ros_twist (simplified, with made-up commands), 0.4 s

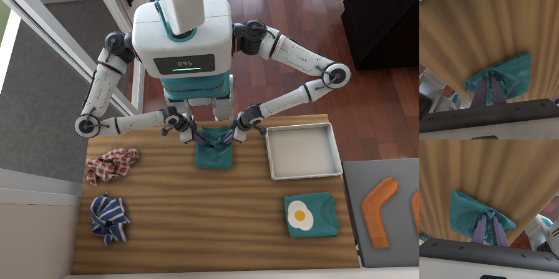R 300 13 836, 14 39 -91, -97 -12 -21, 17. L 303 139 836, 9 -41 -91, 95 -24 20, 14. Base. Camera 635 114 1899, -30 -6 -95, 3 100 -7

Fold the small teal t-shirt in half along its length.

right_twist: {linear: {x: -0.004, y: 0.001, z: 0.006}, angular: {x: 0.01, y: 0.02, z: 0.00}}
right_gripper: {position: 0.026}
left_twist: {linear: {x: -0.006, y: -0.002, z: 0.006}, angular: {x: 0.00, y: 0.00, z: 0.03}}
left_gripper: {position: 0.024}
cmd_vel: {linear: {x: 0.000, y: 0.000}, angular: {z: 0.000}}
